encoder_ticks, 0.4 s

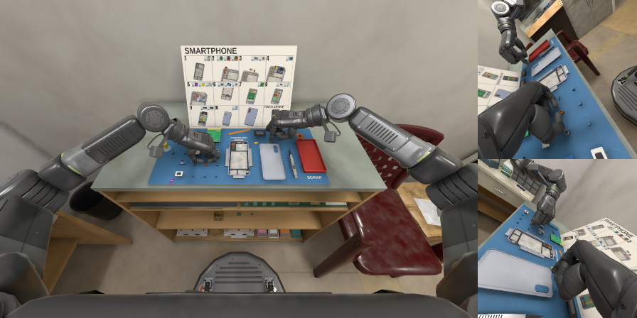R joints 65 49 -64 93 112 -51 -49, 505 -119 66, 9 33 -94, 24 91 34, 0, tips 21 45 80, 17 48 125, 6 44 75, -10 40 66, -23 39 60. L joints 60 44 -60 103 91 -69 -37, 435 113 24, 0 -2 -100, -8 100 -2, 2, tips 18 -34 106, 18 -60 107, 7 -43 74, -10 -41 66, -21 -39 60. Torso joints 291. Base. Head 0 50. Camera 90 -1 494, 61 0 -79, 0 -100 0
2789,2603,1317,3104,3317,1466,1496,0,21,45,80,17,48,125,6,44,75,-10,40,66,-23,39,60,2732,2554,1370,3221,3086,1258,1630,2,18,-34,106,18,-60,107,7,-43,74,-10,-41,66,-21,-39,60,291,0,0,2048,2047,2618

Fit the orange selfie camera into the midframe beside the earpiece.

2790,2603,1318,3104,3318,1465,1496,0,21,45,80,18,48,125,6,43,75,-10,40,66,-22,38,60,2727,2560,1357,3228,3080,1274,1632,3,18,-35,105,18,-60,108,7,-43,75,-10,-41,67,-21,-39,60,291,0,0,2048,2045,2617
